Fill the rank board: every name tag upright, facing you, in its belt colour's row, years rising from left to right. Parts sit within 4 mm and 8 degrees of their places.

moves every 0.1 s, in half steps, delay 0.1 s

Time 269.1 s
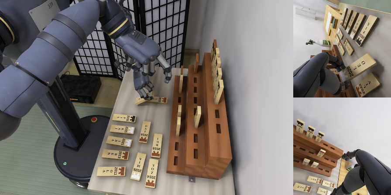C549 R496597352500600499593500464096t515488623i524605624m506606625r490540567l479539559e423575297 L500674402564576489516501599030t515476624i523431625m506431625r490458557l478459551e458638508

L542478504495502463500
L544482504495500463500
L544484504495500463500
L544486502493500461500
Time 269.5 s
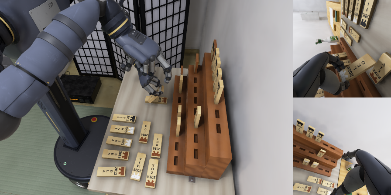C549 R496597352500600499593500464096t515488623i524605624m506606625r490540567l479539559e423575297 L510669403580558486517500599030t515476624i523431625m506431625r489458556l478459551e454639509

L546486500493500461500
L548490501493500463500
L548494501495500463500
L545500498495500463500
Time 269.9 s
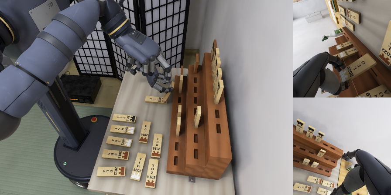C549 R496597352500600499593500464096t515488623i524605624m506606625r490540567l479539559e423575297 L522665404593532484517500599030t515476624i523431625m506431625r489458556l478459551e447644507

L539504497495500463500
L525508497496500471500
L510510497496500481500
L502506498
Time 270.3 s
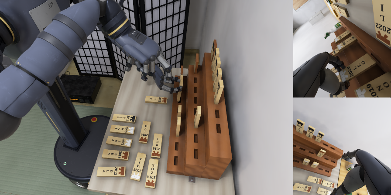C549 R496597352500600499593500464096t515488623i524605624m506606625r490540567l479539559e423575297 L530665404598508483517499599030t515476624i523431625m506431625r489458556l478459551e436653497

hold
L500500500500500498500
hold
hold
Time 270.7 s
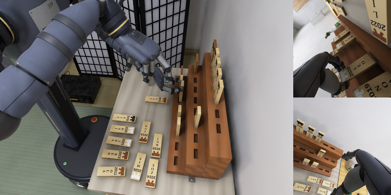C549 R496597352500600499593500464096t515488623i524605624m506606625r490540567l479539559e423575298 L530666404598506483517499599030t515476624i523431625m506431625r489458556l478459551e434653496

hold
hold
L494500499
L490500499502498500500
L490504499
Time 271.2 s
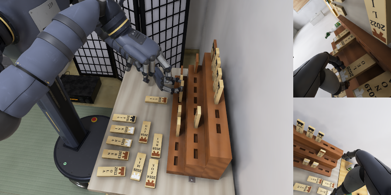C549 R496597352500600499593500464096t515488623i524605624m506606625r490540567l479539559e423575298 L530666404599506484516498599030t515476624i523431625m506431625r489458556l478459551e434653496

L492508499502498498500
L494512499
L496512497
L498512498t502469489r500499500
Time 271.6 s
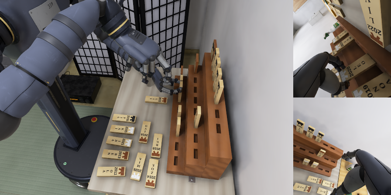C549 R496597352500600499593500464096t515488623i524605624m506606625r490540567l479539559e423575298 L529668404599506485515497599030t515476624i523431625m506431625r489458556l478459551e432654494

L498512500
L496512499
L496512497
L496512497
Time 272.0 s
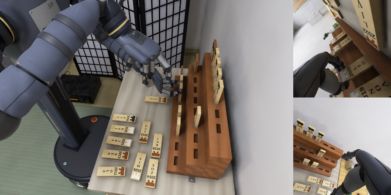C549 R496597352500600499593500464096t515488623i524605624m506606625r490540567l479539559e423575298 L529670404599506485515498599030t515476624i523431625m506431625r490457556l478459551e430655492

L496512499
hold
hold
Lt502474491i499513496m500512495
L498500498t501489498i500506499m500505499
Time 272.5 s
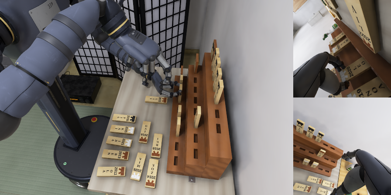C549 R496597352500600499593500464096t515488623i524605624m506606625r490540567l479539559e423575298 L529672404599505485515497599030t514476624i523431625m506431625r490457556l478459551e429656491

Lt500501500i500499500m500499500
Lt500502500i500498500m500498500
L494500499t500502500i500497500m500497500
L492498501t500503500i500496500m500496500
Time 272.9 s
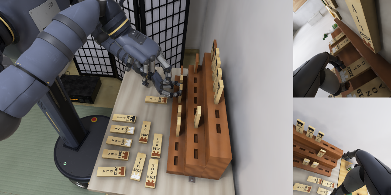C549 R496597352500600499593500464096t515488623i524605624m506606625r490540567l479539559e423575298 L529671404599506485515497599036t514479624i523428625m506428625r490457556l478459551e429656491

L490492501501500506500t500506500i500494500m500495500r500502503l500501501
L485486504500500512500t500504500i500497500r500503504l501502505
L481482524501500520500r500502507l500501504
L478478545504500529500
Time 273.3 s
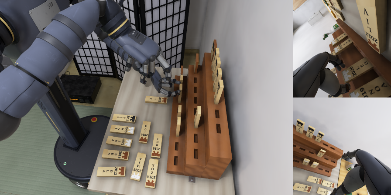C549 R496597351500600499593500464096t515488623i524605624m506606625r490540567l479539559e423575298 L526669406598515485515498599045t514483624i523424625m506424625r490460561l478460555e436651501

L481476564505500535500r500500504l500500502
L484478573503498535500t501499500m501501500
L488480573503498535500r500500502
L494482574505500535500r500500502l501500502
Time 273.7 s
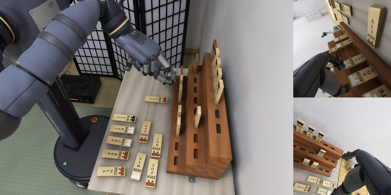C549 R496597352500600499593500464096t515488623i524605624m506606625r490540567l479539559e423575298 L522665422590540486515500599044t515483624i523424625m506424625r490460565l478460557e449631523

L502482575505500535500
L508482574503500535500
L513484568504500533500l500500501
L514488560504500531500
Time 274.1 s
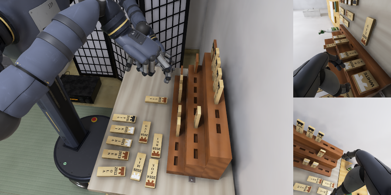C549 R496597352500600499593500464096t515488623i524605624m506606625r490540567l479539559e423575297 L524662438577563488515501599044t515482624i523424625m507425625r490460566l479460558e458606535

L516490549504500527500
L519492537503498523500
L523492527501498520500l501501501
L525490524504500519500
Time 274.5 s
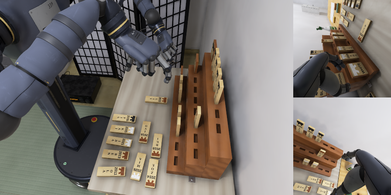C549 R496597352500600499593500464096t515488623i524605624m506606625r490540567l479539559e423575297 L530660450563577490514501599043t515482624i523424625m507425625r490460566l479461559e462591538

L539488524503498521500
L553486523502498527500
L564484519504500531500e539526463
L571484514503500535500e551530449
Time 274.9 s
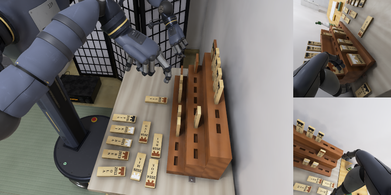C549 R496597352500600499593500464096t515488623i524605624m506606625r490540567l479539559e423575297 L541658455549587492513501599043t515482624i523424625m507425625r490460566l479461560e467591534

L573488514503498537500
L577484513503498535500
L567488513506498533500
L555490514506498531500
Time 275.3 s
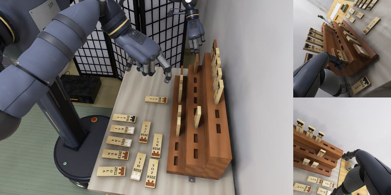C549 R496597352500600499593500464096t515488623i524605624m506606625r490540567l479539559e423575297 L557656459523597494512503599043t515482624i523424625m507425625r490460566l479461560e480594519

L541490514504500527500
L525492509503500521500
L509496505504498513500
L498498502503498505500
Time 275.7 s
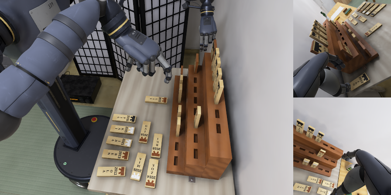C549 R497597352500600499593500464096t515488623i524605624m506606625r490540567l479539559e423575297 L564654462507600496511503599043t515482624i523424625m507425625r490460566l479461560e489594505

hold
hold
hold
R496504497 L494502499
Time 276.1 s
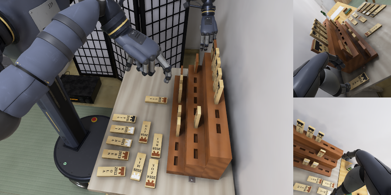C549 R496597352500600499593500464096t515488623i524605624m506606625r490540567l479539559e423575297 L564654462506600497511503599043t515482624i523424625m507425625r490460566l479461560e489594504

R496512497e522508515 L494510499e512512469
R496526497e522522515 L492522499e512528471
R496538497e522536515 L492534499e512540471
R498548498e522542515 L490548499e510548469
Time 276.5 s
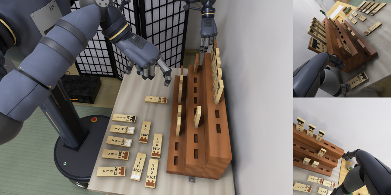C549 R496602352500600499593500464096t515488623i524605624m506606625r490540567l479539559e423580297 L564659462506600497511503599043t515482624i523424625m507425625r490460566l479461560e489599504

R498546498e522538515 L492544497e511544467
R496538499e522532515 L492534497e512538469
R494536499e522532515 L492532499e512538471
R494534499e522532515 L490532499e512538473
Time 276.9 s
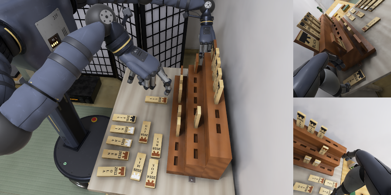C549 R496612352500600499593500464096t515488623i524605624m506606625r490540567l479539559e423588297 L565669462506600497511503599043t515482624i523424625m507425625r490460566l479461560e490607503

R496534497e522532515 L492532499e512538473
R496538497e522536515 L492536499e512542471
R496538497e522534515 L492536499e510542471
R496534497e522530515 L490532497e512538473
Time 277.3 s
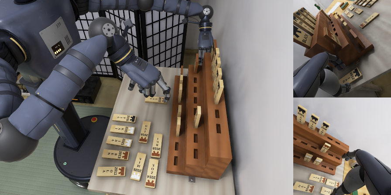C549 R496620352500600499593500464096t515488623i524605624m506606625r490540567l479539559e423596297 L565677462506600497511503599043t515482624i523424625m507425625r490460566l479461560e489615503

R496534497e522532515 L490532497e512538473
R496536499e522532515 L492532499e512538473
R496538499e522532515 L492534499e512540471
R496532497e520530515 L494528499e510536473
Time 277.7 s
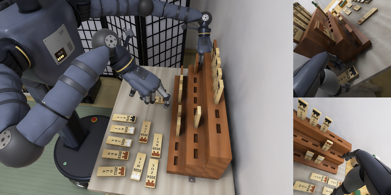C549 R496627352500600499593500464096t515488623i524605624m506606625r490540567l479539559e423604297 L564684462507600497511503599043t515482624i523424625m507425625r490460566l479461560e490623503

R496520497e522524515 L492518499e511530477
Le511516479
hold
L492498499
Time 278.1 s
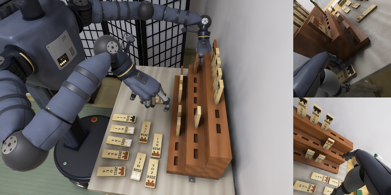C549 R496629352500600499593500464096t515488623i524605624m506606625r490540567l479539559e423607298 L565686462506600497511503599043t515482624i523424625m507425625r490460566l479461560e490626504

hold
hold
L492500497
L491502493
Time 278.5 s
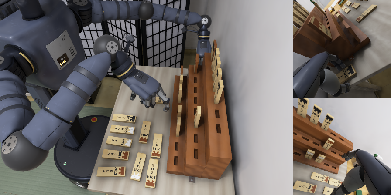C549 R496630352500600499593500464096t515488623i524605624m506606625r490540567l479539559e423607298 L564687462506600497511503599043t515482624i523424625m507425625r490460566l479461560e490626504

L491504491
L491504489
L491504489
L491506489
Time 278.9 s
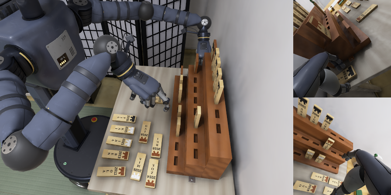C549 R496630352500600499593500464096t515488623i524605624m506606625r490540567l479539559e423607298 L564688460506600497511503599043t515482624i523424625m507425625r490460566l479461560e490627503

L493506489
L493506489
L491506491
L491508495
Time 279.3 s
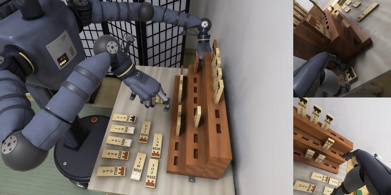C549 R496630351500600499593500464096t515488623i524605624m506606625r490540567l479539559e423607298 L564689458506600497511503599043t515482624i523424625m507425625r490460566l479461560e490628502

L492510497
L492510499
L492510499
L492510499
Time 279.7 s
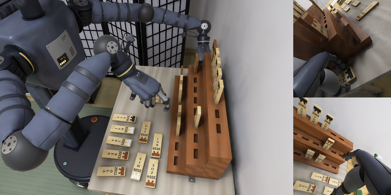C549 R496630352500600499593500464096t515488623i524605624m506606625r490540567l479539559e423607298 L564692458506600497511503599043t515482624i523424625m507425625r490460566l479461560e490629501

L492510499
L494508499
L492508497
L492510497
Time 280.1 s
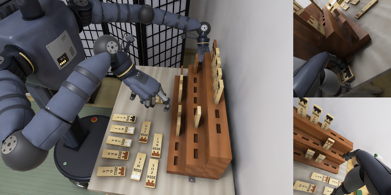C549 R496630352500600499593500464096t515488623i524605624m506606625r490540567l479539559e423607298 L564694458506600497511503599043t515482624i523424625m507425625r490460566l479461560e490630500

L492508499
L492498499
hold
hold
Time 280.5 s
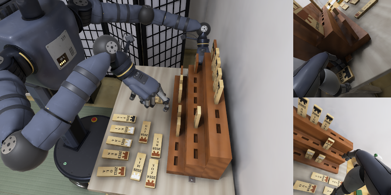C549 R496630352500600499593500464096t515488623i524605624m506606625r490540567l479539559e423607298 L564695457506600497511502599043t515482624i523424625m507425625r490460566l479461560e490630500

hold
Lt499500500
hold
Lt500497500i500503500m500504500
L492498501500498500500t500489500i500511500m500510500
Lt501493499i500503499m499503499r500500499l500500499
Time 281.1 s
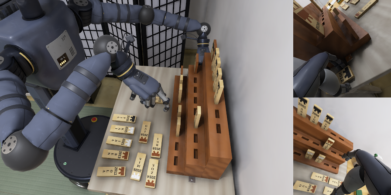C549 R496630352500600499593500464096t515488623i524605624m506606625r490540567l479539559e423607298 L564695458506600497510503599040t515481624i523426625m507427625r490460566l479461560e490630500

L492500501500498498500t501482496i499508498m499508497r500500497l500500498
Lt502472491i499511496m499512495l501500497
Lt503471490i499515496m500515495r500500497
Li499516496r500500497l501499497
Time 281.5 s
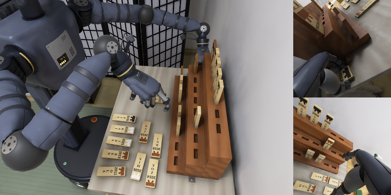C549 R496630352500600499593500464096t515488623i524605624m506606625r490540567l479539559e423607298 L564695458507600497509502600031t515475624i523429625m506430625r490460564l479461557e490630501

L490498497m499516495
L488494500t502472490r500500497l500500498
L483488506r500500497l500500498
L472478514500494500500
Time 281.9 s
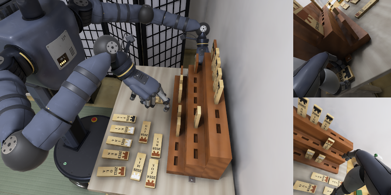C549 R496630351500600499593500464096t515488623i524605624m506606625r490540567l479539559e423607298 L563694458507600497509502600030t515475624i524430625m506430625r490460561l479461555e489630504

L459472521500488500500m500515494r500499497l500499498
L444466527500478500500
L432464527500470500500
L422464522500466500500r500499499l500499499
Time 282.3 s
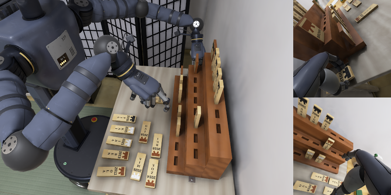C549 R496630352499600499593500464096t515488623i524605624m506606625r490540567l479539559e423607298 L554688463507600498497502600030t515475624i524430625m507430625r490459558l479460552e478626522

L416464511500466500500
L412464494498464500500
L414466478498464500500t503471490r500499499l500499499
L421472459500464502500
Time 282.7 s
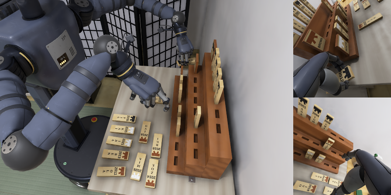C549 R496630352500600499593500464096t515488623i524605624m506606625r490540567l479539559e423607298 L536680464509600500470503595030t515475624i524430625m507430625r490459557l478459552e463618538

L427476444500464502500
L435482433500464502500
L442490425500464502500
L446496420500464502500e541516467
